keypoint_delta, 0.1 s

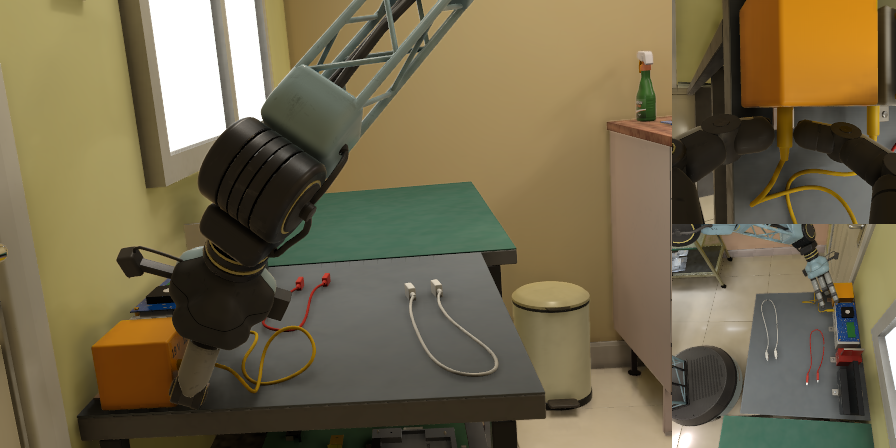R -184 291 734, -41 77 48, 14 -47 87, 14, tips 0 -19 157, 30 114 165, 0 17 160, -30 113 167. Camera 1126, -2 20 98, 100 10 0

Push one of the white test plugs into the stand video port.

R506484497503497507503501499t500500500i500509493m500500500r500507495
